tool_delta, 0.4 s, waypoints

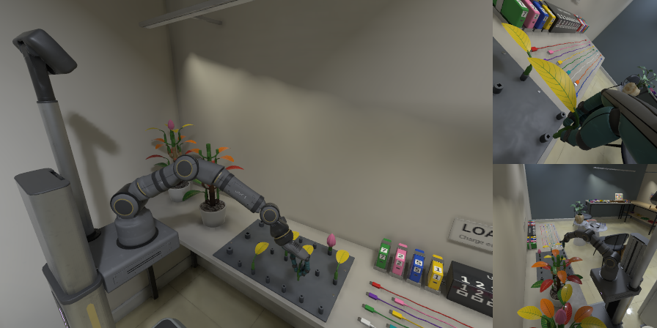R 164 596 606, 0 100 0, 81 0 -58, 4, tips 13 30 105, 20 47 106, 5 48 106. Base. Camera 715, -1 34 94, 100 2 0

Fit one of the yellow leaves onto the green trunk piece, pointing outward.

R537409399501500485496t501508498i499496498m500495497 B500500500
